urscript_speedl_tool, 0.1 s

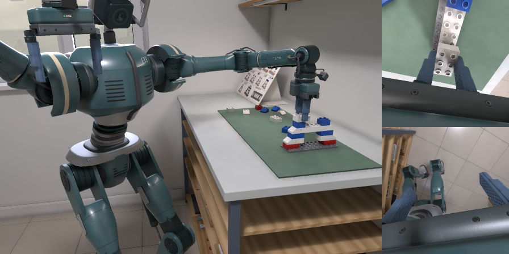R -249 72 614, 0 100 0, -70 0 -72, 110. L 378 298 999, 0 100 0, 18 0 -98, 31. Base. Camera 1266, -1 31 95, 100 4 0

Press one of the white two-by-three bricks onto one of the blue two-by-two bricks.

speedl(in_tool([0.000, 0.000, 0.000, 0.00, 0.00, 0.00]), a=5) # right
rq_move(0) # right
speedl(in_tool([0.001, 0.001, 0.060, 0.06, -0.05, 0.00]), a=5) # left
rq_move(252) # left
set_base([0.000, 0.000, 0.00])
